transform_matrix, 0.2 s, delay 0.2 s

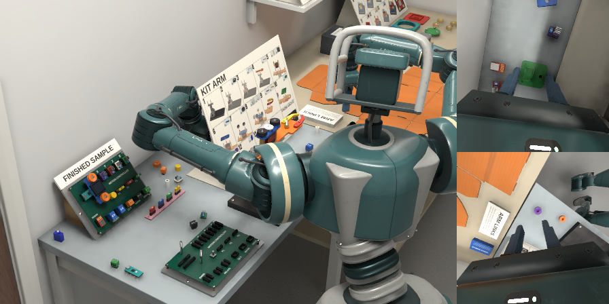R 504 -160 932, 1 -1 -100, -100 6 -1, 38. L 578 257 815, 24 -25 -94, -72 -69 0, 51. Base. Camera -1143 664 1935, 81 -23 -54, -27 -96 0
right matrix: -0.062 -0.998 0.009 0.504 -0.998 0.062 -0.006 -0.160 0.005 -0.009 -1.000 0.932; gripper: 0.038
left matrix: 0.649 -0.722 0.242 0.578 -0.676 -0.692 -0.254 0.257 0.350 0.001 -0.937 0.815; gripper: 0.051
base: 0.000 0.000 0.000

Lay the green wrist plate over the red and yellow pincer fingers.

left matrix: 0.627 -0.743 0.233 0.570 -0.696 -0.669 -0.261 0.267 0.350 0.002 -0.937 0.883; gripper: 0.039
